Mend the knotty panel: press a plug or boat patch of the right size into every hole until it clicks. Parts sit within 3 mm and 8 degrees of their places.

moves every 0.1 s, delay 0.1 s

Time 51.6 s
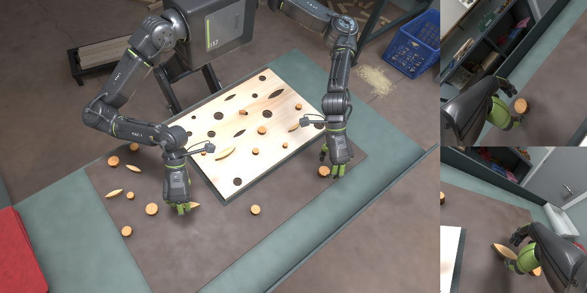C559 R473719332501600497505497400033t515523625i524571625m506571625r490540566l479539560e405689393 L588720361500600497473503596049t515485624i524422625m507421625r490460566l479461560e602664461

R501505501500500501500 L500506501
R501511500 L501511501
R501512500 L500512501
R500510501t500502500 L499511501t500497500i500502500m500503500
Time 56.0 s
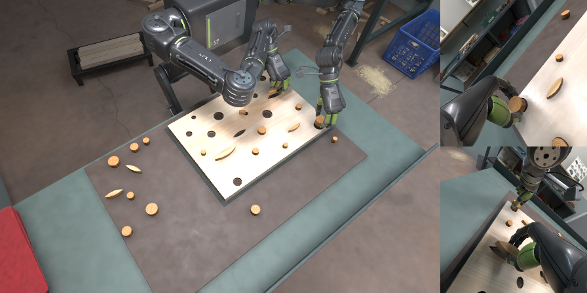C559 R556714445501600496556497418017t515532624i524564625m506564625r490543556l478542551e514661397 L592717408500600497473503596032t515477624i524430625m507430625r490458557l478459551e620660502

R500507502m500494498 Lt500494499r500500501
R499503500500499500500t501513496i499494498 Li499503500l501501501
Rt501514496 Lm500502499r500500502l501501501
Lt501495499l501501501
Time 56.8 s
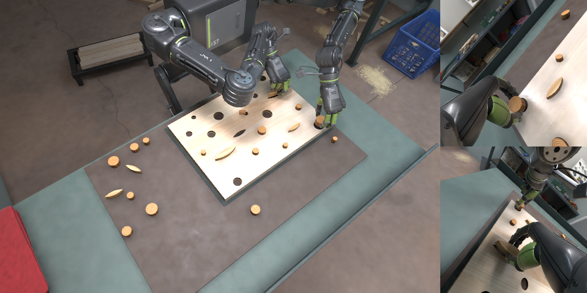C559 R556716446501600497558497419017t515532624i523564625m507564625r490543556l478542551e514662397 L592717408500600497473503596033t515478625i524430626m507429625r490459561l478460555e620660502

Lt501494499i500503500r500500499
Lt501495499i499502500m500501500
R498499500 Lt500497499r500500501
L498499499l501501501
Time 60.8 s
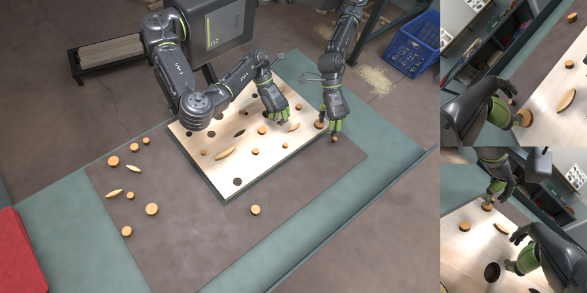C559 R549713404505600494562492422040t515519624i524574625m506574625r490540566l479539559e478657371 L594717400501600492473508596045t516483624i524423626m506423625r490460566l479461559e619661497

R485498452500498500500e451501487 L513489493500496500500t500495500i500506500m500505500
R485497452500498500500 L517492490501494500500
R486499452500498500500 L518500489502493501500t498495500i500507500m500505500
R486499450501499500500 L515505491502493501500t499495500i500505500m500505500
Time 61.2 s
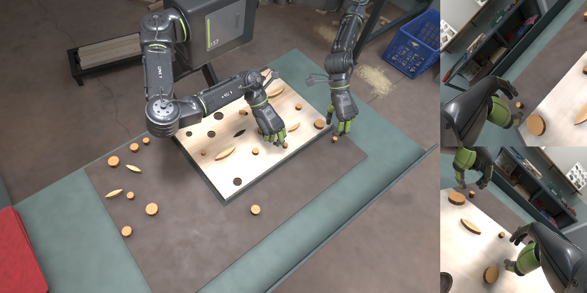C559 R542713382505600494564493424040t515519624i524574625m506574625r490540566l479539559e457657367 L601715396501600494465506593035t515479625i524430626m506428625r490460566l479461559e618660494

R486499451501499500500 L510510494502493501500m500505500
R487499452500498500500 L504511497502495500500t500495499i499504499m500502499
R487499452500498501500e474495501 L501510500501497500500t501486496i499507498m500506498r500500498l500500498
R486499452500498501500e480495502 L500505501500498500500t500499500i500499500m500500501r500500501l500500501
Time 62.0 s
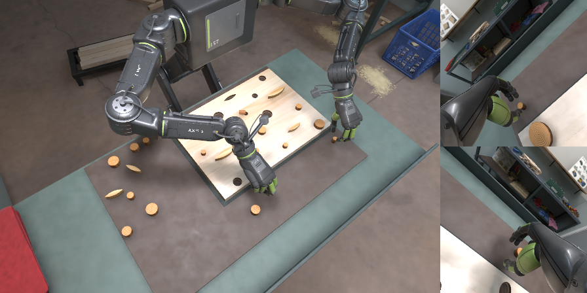C559 R531713339503600497568496427040t515519624i524574625m506574625r490540566l479539559e437654368 L604720394501600497457503590025t515473624i524433625m506433625r490460566l479461560e618662491

R491501470500498500500e499502500 L500500501
R494504479
R496508487500499501500
R498511495 L500498501
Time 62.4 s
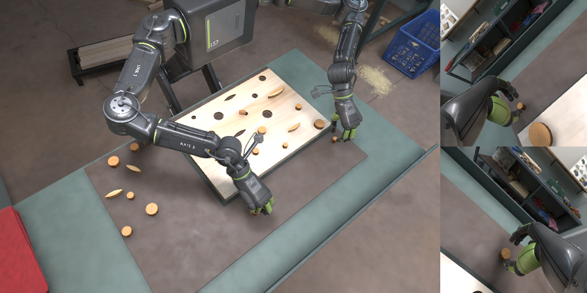C559 R528716328502600498570497429040t515519624i524574625m506574625r490540566l479539559e437655368 L604720394500600497457503590026t515473624i524433625m506433625r490460566l479461560e617663491

R499510499500499500500
R499505500
R499501501
hold
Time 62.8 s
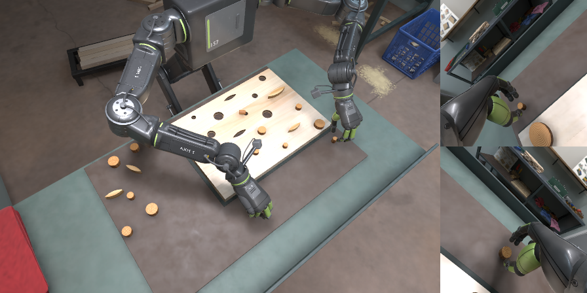C559 R527719328502600498571497430040t515519624i524574625m506574625r490540566l479539559e437656368 L604720394500600497457503590026t515473624i524433625m506433625r490460566l479461560e618663491

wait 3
R501498501
L500499502
hold
R500499502
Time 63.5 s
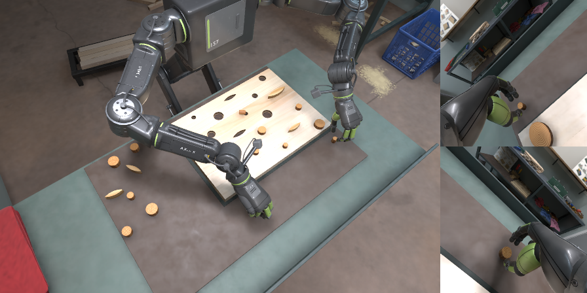C559 R528719328502600498571497430040t515519624i524574625m506574625r490540566l479539559e437656368 L604720394500600497457503590026t515473624i524433625m506433625r490460566l479461560e618663491

hold
hold
R499503501 L500503501
R499509500 L500510500
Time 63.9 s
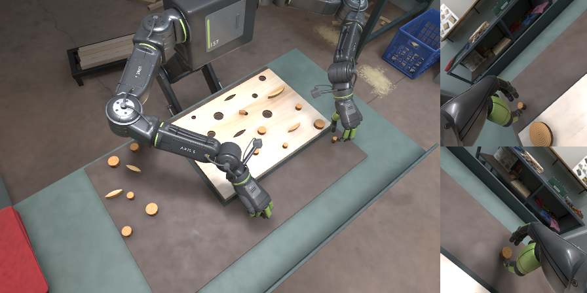C559 R528719328502600498571497430040t515519624i524574625m506574625r490540566l479539559e437657368 L605721394500600497457503590026t515473624i524433625m506433625r490460566l479461560e618663491

R500512500 L500513500
R500512501t500501500i500499500m500499500 L500511500t500499500i500501500m500501500
R500509501t500505499i500498500m500497499 L500508501t500495499i500502499m500502499
R499505501t501517497i499493499m500492498r500500498l500500499 L500505501t501485496i499507498m500506498r500500498l500500498
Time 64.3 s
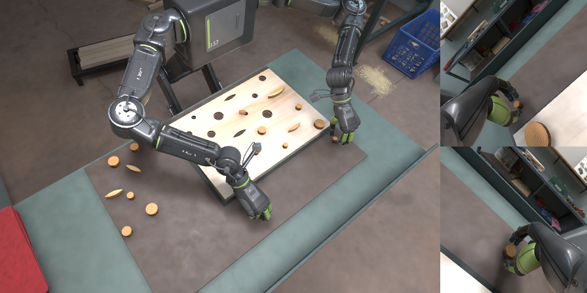C559 R528725328502600498571497429037t515521624i524573625m506573625r490540566l479539559e438659368 L605726394500600497457503590023t515472624i524434625m506434625r490460566l479461560e617666491

R499502501t500504500i500496500m500495500r500500501l500500501 L500503501t500496500i500504500m500504500r500501500l501500500
R500501501t499500501i500496500m500497501r500500501l500500501 Lt500500501i500501501m500503501r500500501
R500500501t499498501i500501501m500500501 Lt500507502i500496501m500502501l500500501
Rt501517495i499492498m499492497r500500498l501500498 Lt501495499i500502499m500503499
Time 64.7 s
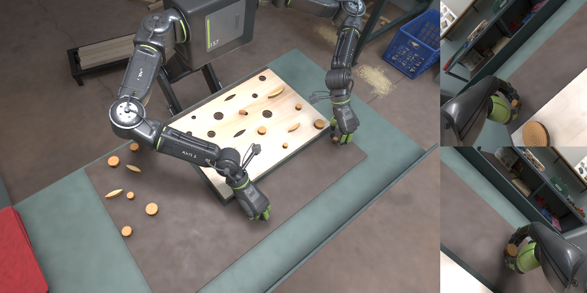C559 R528726328502600498571497429027t515527624i523569625m506568625r490540566l478539560e438660368 L605727394500600497457503590017t515469624i523435625m506439625r490460566l479461560e617666491

R500495501t503532488i498484496m499485494r500500497 L500495501t502479493i499511497m500509496r500500497l500500498
R500490501t504535485i498482494m499482492r500500497l501500497 L499490501t500498500i500503500m500501500r500500499l501500500e501491499
R500482501500499500500t503531486m500484493r500500497l501500497 L498483502t500498499m500501500e501489498
R502475502500498500500t503529488i499484495m500484494r500500497 L497476503500502500500t502484494i498509497m500507497r500500499l500500499
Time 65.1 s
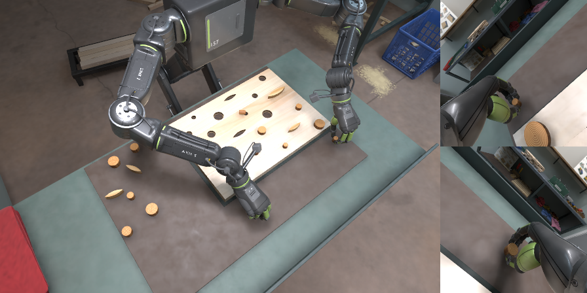C559 R528722328502600498571497430021t516531623i523567625m506567624r490540562l479539556e438658368 L604723394501600497457503590011t515465624i524437625m506441624r490460565l479461559e617663491

R509474504500498500500t502525491i499486496m500487495r500500497l500500498 L491474506501503500500t503473488i498513495m499512494r500500497l500500497
R519477507500497500500t501520493i499489497m500489496r500500497l500500498 L483476510500503500500t502481492i498510496m500508496
R532482510500497500500t501516495i498492498m500492497l500500498e528490496 L473483516500504500500t502483493i498511496m500508497r500500497l501499497
R542489514500497500500t500511497i499494498m500494498r500501497l500501498 L463490521500504500500t501485495m500506498r500500497
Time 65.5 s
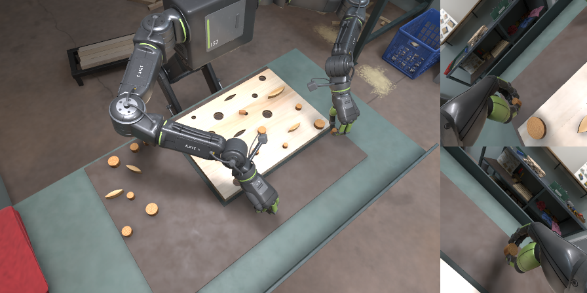C559 R536713330502600499574497433022t515530624i524567625m506567625r490540559l479539554e443654367 L597714398500600497462503592007t516461623i524437625m506443624r490460562l479461556e618659493

R548493516500497500500t500509498i499495499m500495499 L457494523500504500500t501485494i498513496l501499498
R548497516500497500500t500508498i499496499m500496499l500501499 L456497524500503500500t501483493m500507497r500499497l500500498e501499501
R547498516499497500500r499501499l500501499 L456498524500503500500t501481493i498514496m500508497l500500498
R546499516499497500500t501510497m500495498 L456499524501504500500t501483493i498513496m500507497r500499497l500500498
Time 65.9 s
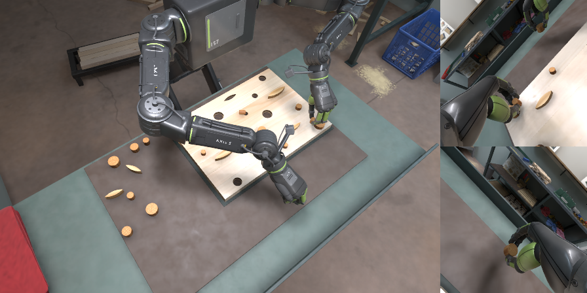C559 R560711337502600499578498437023t515529624i523567625m506567625r490541557l478541552e462654368 L576712410501600497467503594006t516462623i524438625m506443624r490459558l479460553e618659494

R548499516500497500500t501511497i500495499m500494498r500501499l500501499e548502511 L460501522501504501500t501484494i498512496m500506497l500499498
R547499515500497499500t501513497i499494499r500502499e547501514 L468501517500504501500t501487496i498509497m500504498r499499498
R543498514499497499500t501515496i499493498m499493497 L477500513500504500500t500490497i498507498m500503499l500499499
R534499511499497500500 L485500509t500492497i498506498m500502499r500498499
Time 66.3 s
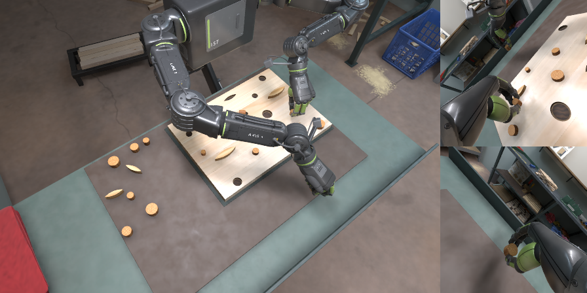C559 R580711343502600499581498441022t515529624i523567625m506567625r490543556l478541551e483655373 L564713417500600497473503596007t516463624i524438625m506443624r490458556l478459551e618661491

R524500508499497500500t501513496m500493498 L491500505501501500500t500497499i499504499m500499500
R514500506500498499500 Lt500498499i499503499r500500501l500500501
R506499503500499499500 L498498500i499504498r500501502
Lt500496499i499505498
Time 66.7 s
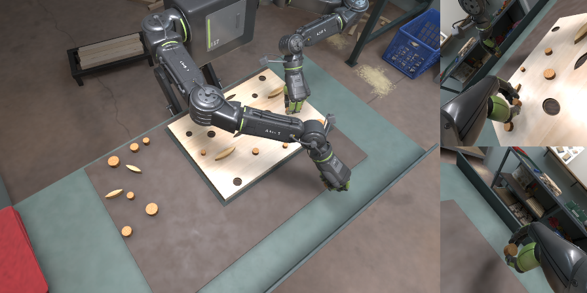C559 R586712345502600500582498443023t515529624i523567625m506567625r490543556l478541551e491656377 L562713418500600497473502596009t516464624i524437625m506442624r490458557l478459552e617662489

Lt500493498i499506498m500502500
R499499500 Lt501489497i499508498m500503499r500499499
Lt501489496m500504499l500500499
R499499501 Li498508498
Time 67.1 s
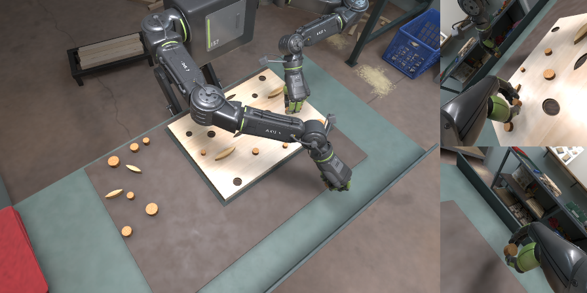C559 R586712345502600499582498443023t515529624i523567625m506567625r490543556l478541551e491657377 L562713418500600498473502596008t515463624i524438625m506443624r490457557l478459552e617662489

Lt501491497i498507498m500502499
Lt501493498r499500499
R498498500 L498499500t501494498i499506498m501501499
hold
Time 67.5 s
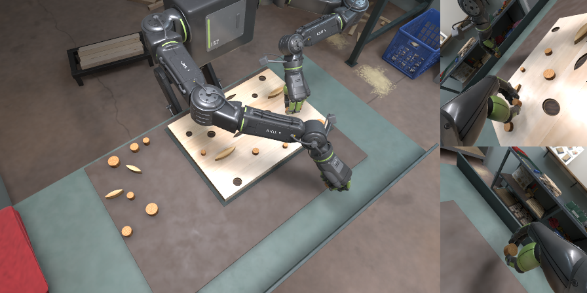C559 R586712345502600499582498443023t515529624i523567625m506567625r490543556l478541551e491657377 L562713418500600498473502596008t515463624i524438625m506443624r490457556l478459551e617662489

hold
R498499501 Lm500501500
Lt501492498 B499498501
B495492503
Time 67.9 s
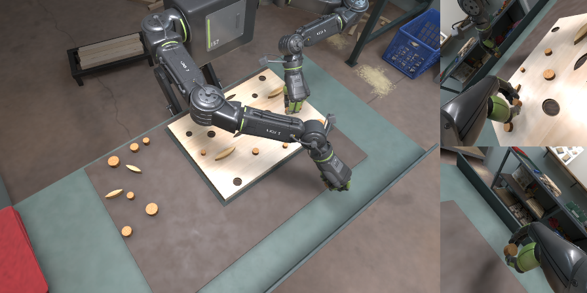C559 R586712345502600499582498443023t515529624i523567625m506567625r490543556l478541551e490656377 L562713418500600498473502596008t516463624i524438625m506443625r489457556l478459551e617662489

B489484505
Lt501493498 B484475508
Lt501494498 B479467511
Lt501495498 B475461513
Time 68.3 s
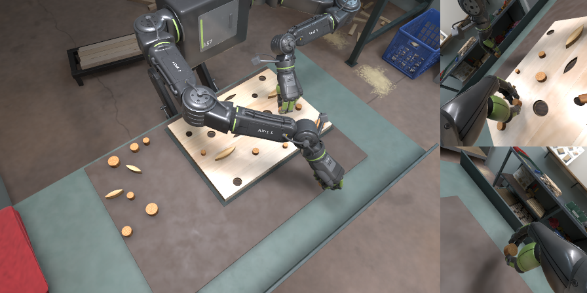C559 R577712347502600499584498445023t515529624i523567625m506567625r490543556l478541551e480656376 L552713419500600498471502596008t516463624i524438625m506442625r489457556l478459551e604662491

Li499505499 B472456515
Lt501495499m500500499r500500501 B469451517
Lt501494498 B467447518
Lt501493498i498506498m500501500 B465444518
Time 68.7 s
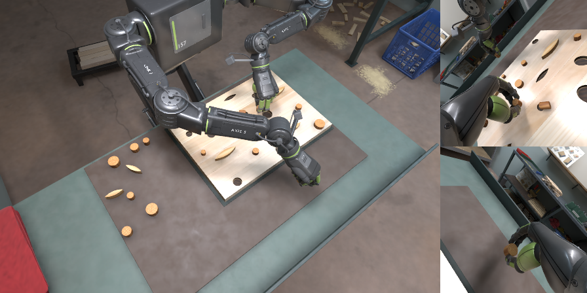C559 R559712350502600499586498449023t515529624i523567625m506567625r490543556l478541551e461656374 L530713420500600497466502594009t516464624i524438625m506442624r490457557l478459551e579662495

Lr500500499 B464443519
Lt501493498i498507498m500502500 B464443519
Li499507498 B464444519
B466446518
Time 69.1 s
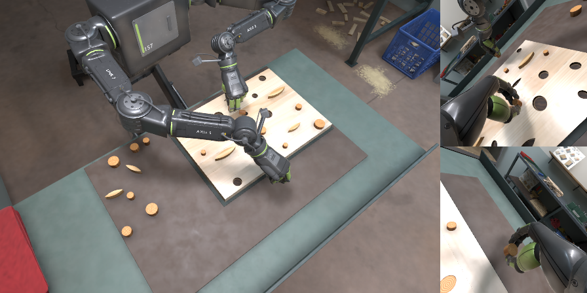C559 R534712352502600500589498455023t515529624i523567625m506567625r490543556l478541551e438657371 L500713420501600498460502592008t516464624i524438625m506443625r490457556l478459551e549662499

Lm500501500r500499500 B469450517
Lt501494499i499506498 B471454515
Lt501495499m500500499 B474460513
Li499505499 B478466512
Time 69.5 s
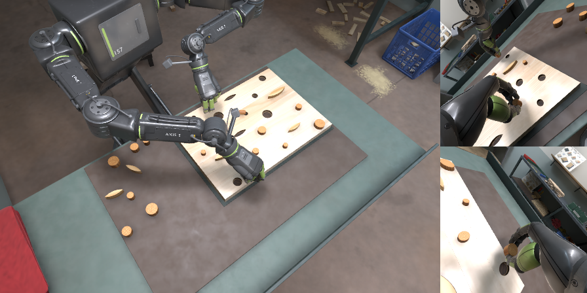C559 R519712352503600500591498459023t515529624i523567625m506567625r490543556l478541551e420657367 L482713419501600498456502590009t516464624i524438625m506443625r490457556l478459551e524662500

Lt500496499i499503499m500499500r500501501l501500501 B483474509
Lt500497499r500501502l501500502 B488481506
Lr500501502 B494490503
Ri499494499 Lr500501502l501501502
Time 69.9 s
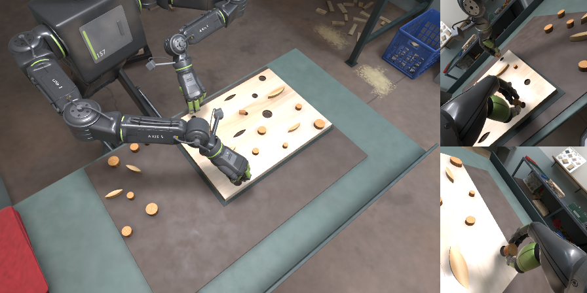C559 R511711352503600500592497461023t515529624i523567625m506567625r490543556l478541551e412657365 L473712418501600498454502589009t516464624i524438625m506442624r490458558l478459553e513662500

Lt501495499i499504499
Lt501494498i499505498r500500499
Rt500512497m500494498 Lm500501500l500499499
Rt500511497i499494499 Lr500499498
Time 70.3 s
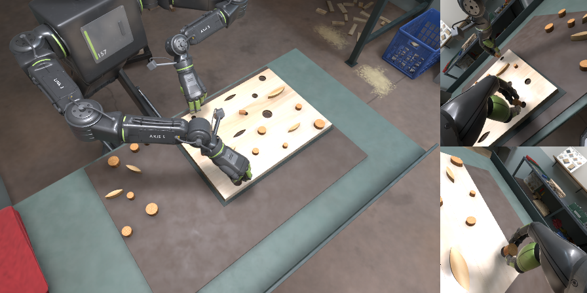C559 R512712353502600500592498461023t515529624i523567625m506567625r490543556l478541551e412657365 L474713419500600498454502589009t516464624i523438625m506442625r490458558l478459553e513662500

Rt500510497i499495499 Lt501493498i499506499m500502500l500499499
Rm500495498 Lt501490497i499508498m500503499l500500499
Rt500509497 Lr500499499l500500499
Ri500496499 Lt501491497i499507498m500502499
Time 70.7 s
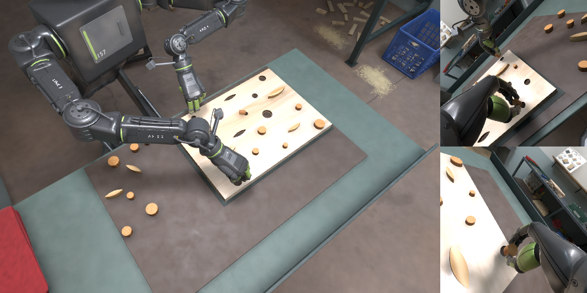C559 R512712352502600500592498461023t515529624i523567625m506567625r490543556l478541551e412657365 L474713419501600498454502589008t516463624i524438625m506443625r490457557l478459552e513662500

Rt501511497i500495498m500494498 Lt501493498i499506499m500501500r500500499
R500500500t501515496i499493498m500493498 L499501499i499505499
R503505497t501518495i499492498m499491497 L502506497t501495499m501500500
R504510496t502519494i499491498 L504509495t500497499i499504498
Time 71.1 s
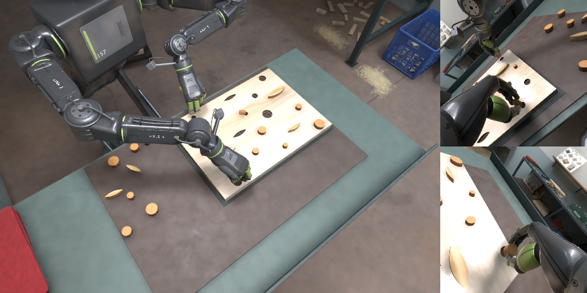C559 R513714352502600500592498461022t515530624i524567625m506567625r490543556l478541551e413657366 L474715418501600498454502589009t516464624i524438626m506442625r490457556l478459551e513662500

R503510497 L503510496t500498500i499503499r500501501l501500501
R501507499t501516495i499492498 L500508498m500499500r500501503l501501502
Rt501515496m500492497 Lr500501503l501501503
R499499501t501514496i498493498 Lt500498499i500502499r500501503
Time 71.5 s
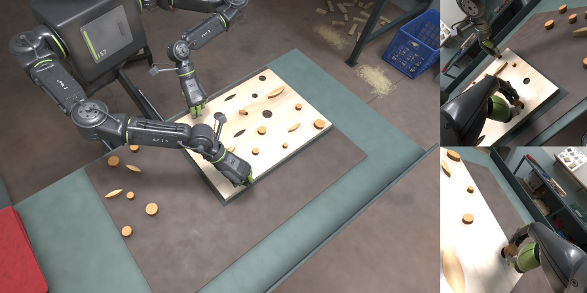C559 R514717351502600500592498461022t515530624i524567625m506567625r490543556l478541551e414660367 L475718417501600498454502589010t515465625i524438625m506442625r490458559l479460553e513664499

Rt501513496m500493497 Lr500501502l500500502
Rt501512497i499494499m500494498 Lr500501502l500501502
Lt501496499i499503500m500501500
Rt501513496 Lt501493498i499504499m500502499
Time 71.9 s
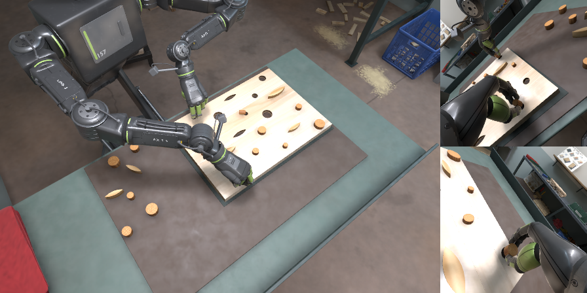C559 R514717351502600500592498461023t515529624i523567625m506567625r490543556l478541551e414660367 L475717417501600498454502589010t515465624i524438625m506442625r490460562l479461556e513664499

Rt501512497i499494498 Lt501491498i499505499m500503499r500499498l501499498
Rt501511497i499495498 Lt501493498r500500497
R498500500m500495498 Lm500502499r500500497l501499498
R497503501t501512497m500494498 Lt501496499i499504499m500501500r500499498l500499498
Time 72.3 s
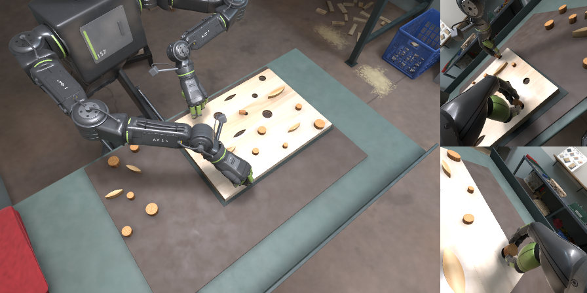C559 R514717351502600500592498461023t515529624i523567625m506567625r490543556l478541551e414660367 L475717417501600498454502589009t516464624i524438626m506442625r490459559l479460554e513664499

R497505501500500499500t501515496i499493499m500493498 Lt501497499i499503499l500500499
R499504500t501516495i499492498m500492497 Lm499500500r499499501l500500501
R499503499 Lt500498499i500502499
R499504500t501514496i499493498m500493497 Lm500499500r500501503l500501502
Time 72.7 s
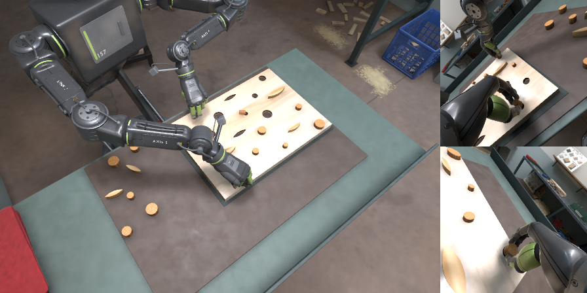C559 R514719351503600500592497461022t515529624i523567625m506567625r490543556l478541551e414661367 L475717417501600498454502589010t516465624i524437625m506442625r490458560l479459554e513664499

R498504500t500508498i500496499m500496499 Lt500496499i500504499m501500500
R498503500t500502500i500499500m500499500 Lt501492498i499505499m500503499r500500501
Rt500499500i500502500m500502500 L499500501t502488496i499507498m500505498r500499498l500499498
Rt500497500i500504500m500504500 L499502502t502489497m500504498l501499498
